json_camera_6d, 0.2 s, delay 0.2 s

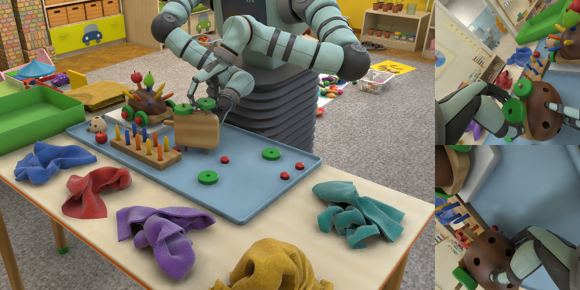R -44 -66 1236, -53 21 -82, -9 95 31, 34, tips 13 7 104, 12 68 105, 5 38 53. L -32 -114 1147, 0 88 48, 88 -23 41, 46, tips 13 -9 104, 20 -68 105, 5 -68 105. Base. Camera 609, -1 -88 -47
{"right": {"position": [-0.044, -0.066, 1.236], "rotation": [-0.845, -0.237, 0.480, -0.091, 0.948, 0.306], "gripper": 0.034, "thumb": [0.013, 0.007, 0.104], "index": [0.012, 0.068, 0.105], "middle": [0.005, 0.038, 0.053]}, "left": {"position": [-0.032, -0.114, 1.147], "rotation": [-0.472, -0.423, 0.774, 0.882, -0.231, 0.411], "gripper": 0.046, "thumb": [0.013, -0.009, 0.104], "index": [0.020, -0.068, 0.105], "middle": [0.005, -0.068, 0.105]}, "base": [0.000, 0.000, 0.000]}

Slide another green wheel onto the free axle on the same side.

{"right": {"position": [-0.044, -0.067, 1.236], "rotation": [-0.845, -0.236, 0.480, -0.092, 0.948, 0.304], "gripper": 0.019, "thumb": [0.014, 0.036, 0.098], "index": [0.015, 0.044, 0.101], "middle": [0.005, 0.038, 0.053]}, "left": {"position": [-0.033, -0.110, 1.149], "rotation": [-0.472, -0.424, 0.773, 0.882, -0.232, 0.411], "gripper": 0.031, "thumb": [0.014, -0.020, 0.103], "index": [0.019, -0.061, 0.104], "middle": [0.005, -0.062, 0.104]}, "base": [0.000, 0.000, 0.000]}
